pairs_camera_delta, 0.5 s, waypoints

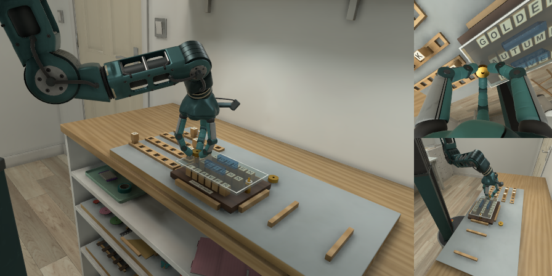R -25 31 766, -7 93 37, -27 34 -90, 22, tips 0 -20 152, 16 9 152, -17 10 153. Base. Camera 402, 6 -93 -37

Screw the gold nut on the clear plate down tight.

position x=+0 y=-1 z=+0 rotation rx=-1.2 ry=+18.1 rz=+6.9 grip=+4 thumb thumb_x=+0 thumb_y=-3 thumb_z=+0 index index_x=+2 index_y=+2 index_z=+0 middle middle_x=-3 middle_y=+1 middle_z=+0 | base forward=+0 left=+0 turn_left=+0.0
